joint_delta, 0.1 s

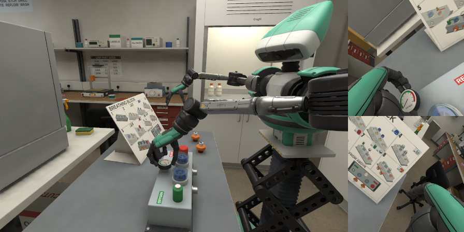R joints 99 74 -86 105 -107 65 -146, 544 -337 193, 0 0 -100, 100 0 0, 96, tips 15 -12 123, 21 106 124, 4 106 125, -13 107 122, -28 104 102. L joints 117 66 -120 114 62 -57 61, 523 261 113, -2 2 -100, -100 -4 2, 42, tips 15 -17 124, 24 -73 125, 6 -75 125, -10 -43 56, -22 -42 51. Torso joints 273. Base. Camera 433 799 438, 10 -95 -28, -99 -11 1

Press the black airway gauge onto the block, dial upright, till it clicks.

Rt500500500 L501500501499501500499504t500502500i500498500m500498500r500500500l501501500 B500500500
